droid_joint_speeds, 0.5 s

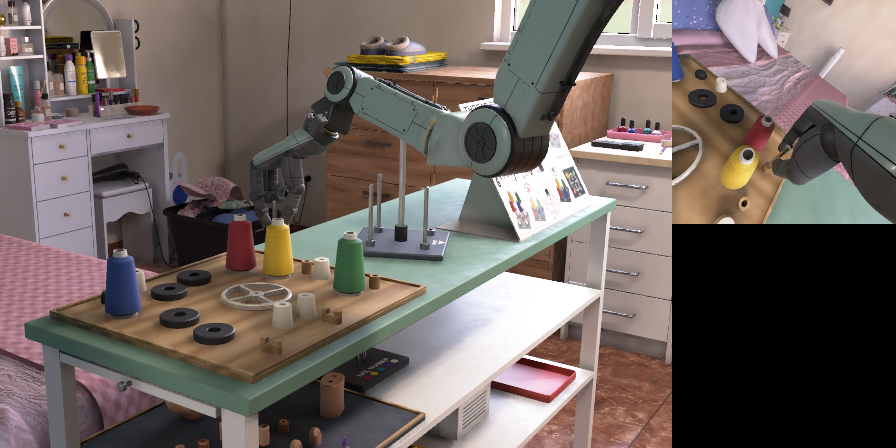R joints 17 20 84 22 -73 -25, 687 -83 96, -2 12 -99, 99 17 0, 5, tips 20 38 148, 21 72 150, 8 53 89, -13 48 79. Torso joints 752. Base. Camera -245 1083 464, 55 -80 -25, -82 -57 1

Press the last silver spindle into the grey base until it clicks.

[0.00, 0.00, 0.00, 0.00, 0.00, 0.00, 1.00, 0.000, 0.009, 0.000, 0.002, -0.015, 0.000, 0.000, 0.000, 0.000, 0.000, 0.000, 0.000, 0.000, 0.000, 0.000, 0.000]
